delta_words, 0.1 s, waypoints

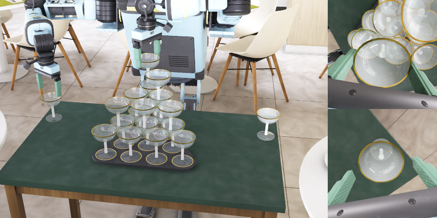R -485 823 1699, -2 100 0, -77 -1 63, 106. L -62 619 1523, 1 100 -1, -63 0 -78, 91. Base. Camera 960, 0 48 88, 100 1 0

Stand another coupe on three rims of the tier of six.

R right 1 down 25 near 2 tipaway 0 L right 4 down 15 near 7 tipaway 0 close 6 B499500500
